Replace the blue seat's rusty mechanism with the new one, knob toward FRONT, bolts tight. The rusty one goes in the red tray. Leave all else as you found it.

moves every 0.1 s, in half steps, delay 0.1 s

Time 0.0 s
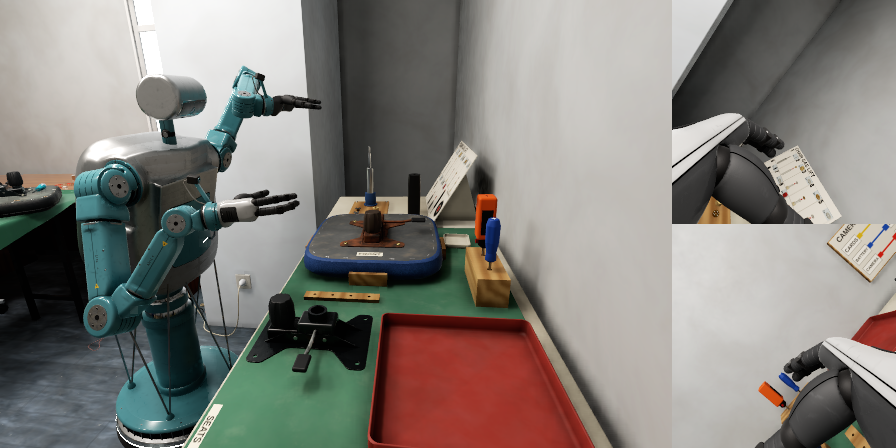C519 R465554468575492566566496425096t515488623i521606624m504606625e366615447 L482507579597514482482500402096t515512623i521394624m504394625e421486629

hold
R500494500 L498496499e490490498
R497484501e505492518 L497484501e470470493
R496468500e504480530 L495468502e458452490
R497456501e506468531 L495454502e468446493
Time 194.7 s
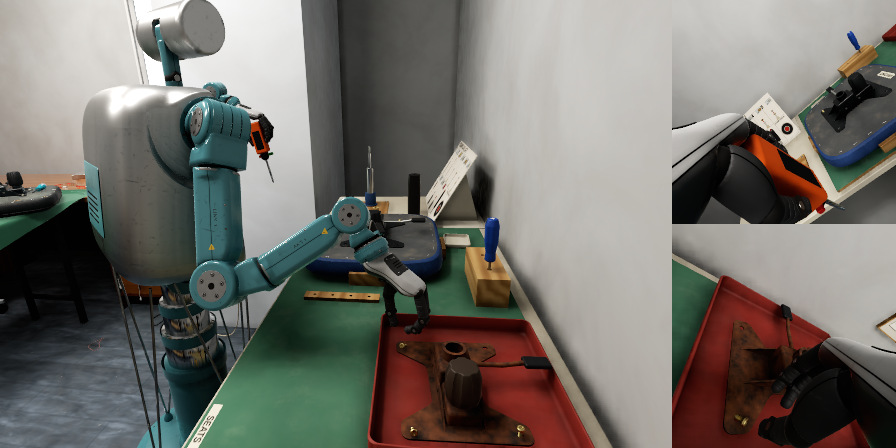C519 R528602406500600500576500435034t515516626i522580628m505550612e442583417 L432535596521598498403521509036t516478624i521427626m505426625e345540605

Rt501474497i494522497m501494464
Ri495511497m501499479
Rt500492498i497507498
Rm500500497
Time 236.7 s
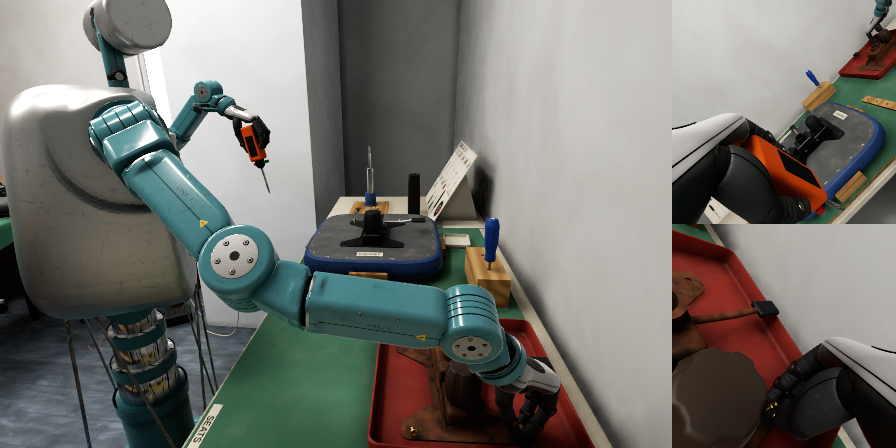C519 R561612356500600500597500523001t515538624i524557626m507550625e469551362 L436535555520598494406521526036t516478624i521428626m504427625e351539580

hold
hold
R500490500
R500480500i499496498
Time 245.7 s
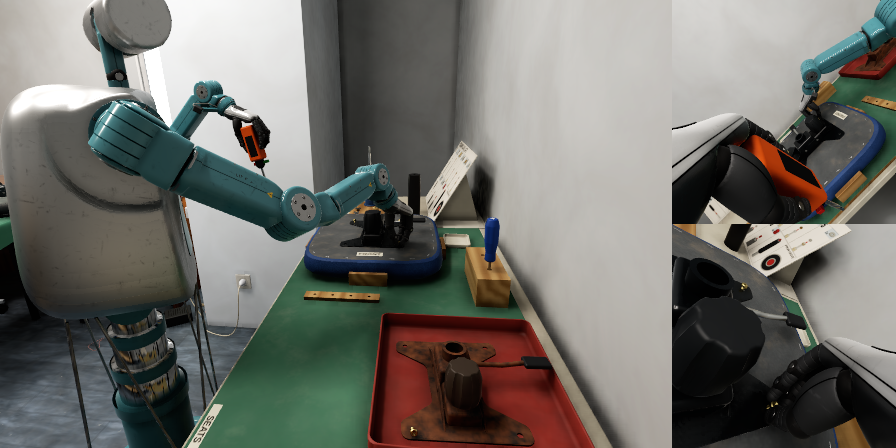C519 R540599505500600500583500556001t515537624i524556625m507550625e476555433 L436535555520598494406521526036t516478624i521428626m504427625e351539580

Lt504470490i499523493m500507498
hold
hold
R500500500
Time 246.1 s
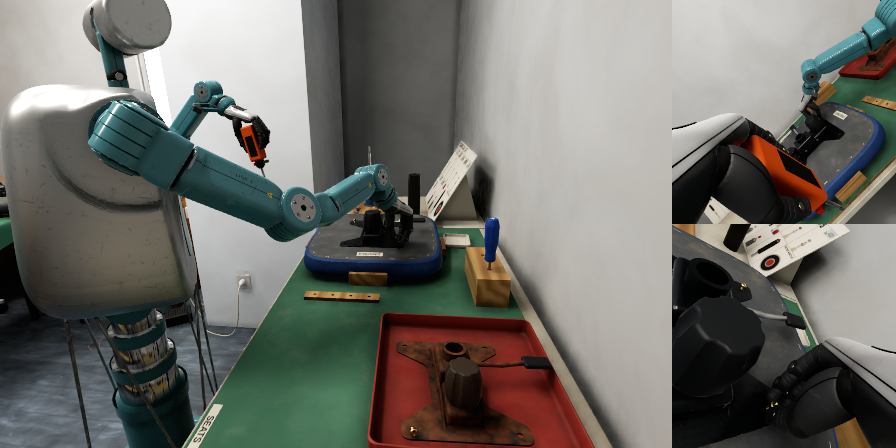C519 R540599505500600500583500556001t516537624i524556625m507550625e476555433 L436535555520598494406521526036t516478624i521428626m504427625e351539580

hold
hold
hold
Rt501503499i499497499
Rt500501500i500499500
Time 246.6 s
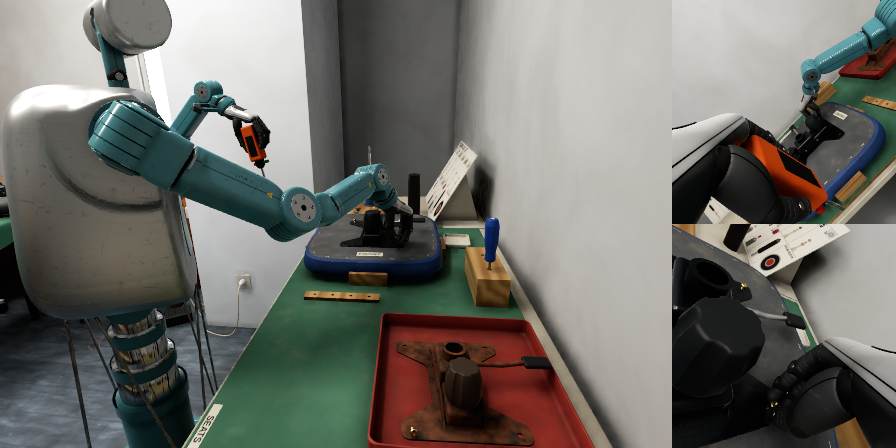C519 R540599505500600500583500556001t515537624i524556625m507550625e476555433 L436535555520598494406521526036t516478624i521428626m504427625e351539580

Rt500499500i500501500m500501500
Rt500498500i500502500m500502500
Rt500498500i500502500m500503500
Rt500497500i500503500m500504500
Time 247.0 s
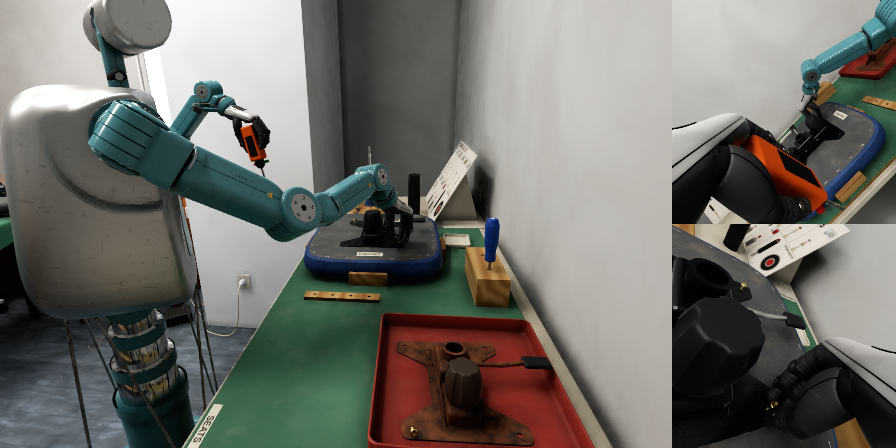C519 R540599505500600500583500556003t515536624i525557626m506551625e476555433 L436535555520598494406521526036t516478624i521428626m504427625e351539580

Rt500492500i500508500m500512500
Rt500490499i500510499m500512500
Rt500490499i499508499
Rt500495500i499502500
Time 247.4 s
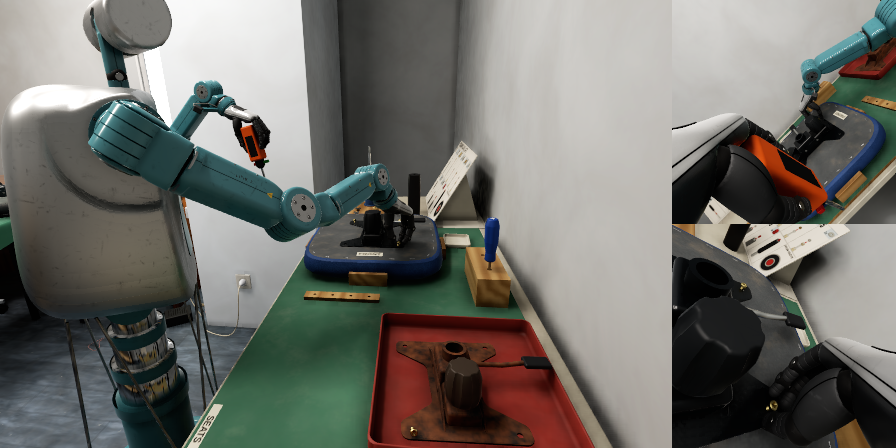C519 R540599505500600500583500556022t515528624i524566625m507563625e476555433 L436535555520598494406521526036t516478624i521428626m504427625e351539580

Rt500502501i500498501
R500498500
R501496498t500504500i500498500
hold
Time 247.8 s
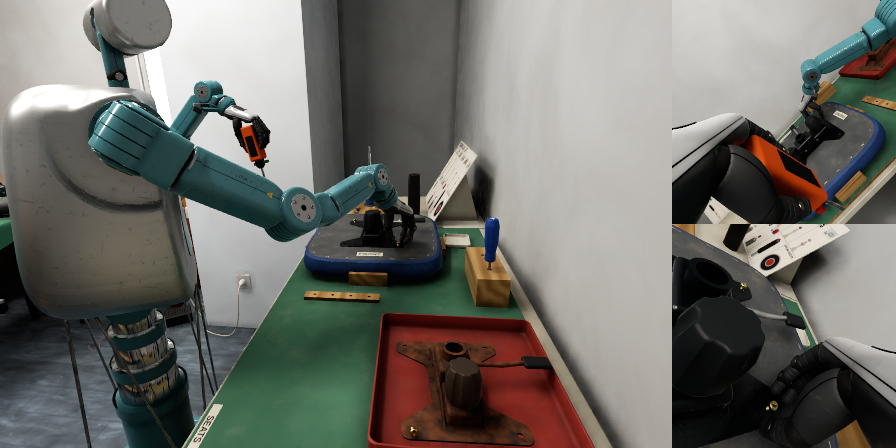C519 R540599505500600500583500556023t515527625i524566626m507565625e476555433 L436535555520598494406521526036t516478624i521428626m504427625e351539580

hold
hold
R500484500
R498468499
